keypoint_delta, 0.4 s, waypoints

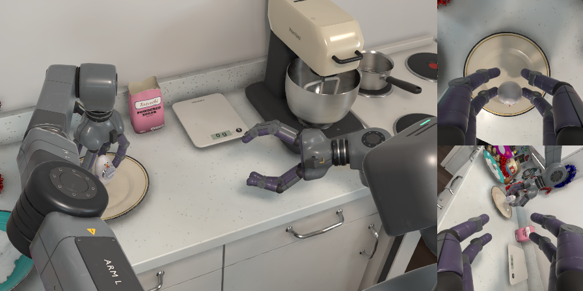R 93 764 833, -96 24 15, -14 -87 47, 80, tips 22 -50 176, 22 49 176, -22 49 176, -22 -49 176. L -278 838 882, -16 98 11, 61 1 79, 38, tips 22 29 175, 22 -29 176, -22 -32 176, -22 32 176. Camera 920, 1 66 75, 100 -2 0

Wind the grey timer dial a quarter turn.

R500500500499497503500504498t500500500i500500500m500500500r500500500 L487533500501499504496499497t500500500i500500499m500542482r500457481
